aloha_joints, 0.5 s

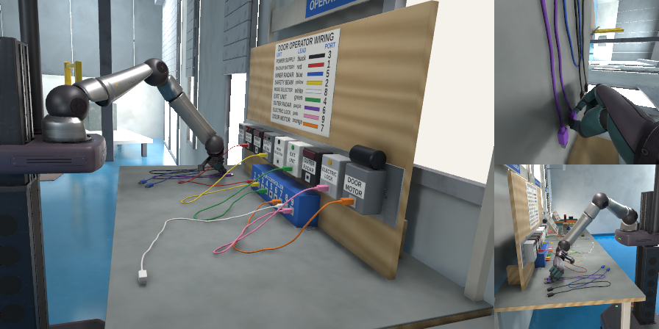R joints -38 71 -24 75 -63 -52 -10, 638 370 14, 67 29 -68, -40 92 0, 3, tips 15 34 124, 16 59 126, 6 44 68, -10 40 60, -21 39 54. Torso joints 719. Base. Camera 228 -1167 392, 32 93 -21, 95 -31 6
[-0.661, 1.233, -0.418, 1.315, -1.108, -0.905, -0.169, 0.03, 0.015, 0.034, 0.124, 0.016, 0.059, 0.126, 0.006, 0.044, 0.068, -0.010, 0.040, 0.060, -0.021, 0.039, 0.054, 0.719, 0.000, 0.000, 0.000]

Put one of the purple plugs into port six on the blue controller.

[-0.669, 1.124, -0.433, 1.480, -1.093, -0.934, -0.224, 0.00, 0.017, 0.052, 0.118, 0.019, 0.041, 0.119, 0.006, 0.044, 0.063, -0.010, 0.041, 0.057, -0.021, 0.040, 0.052, 0.719, 0.000, 0.000, 0.000]
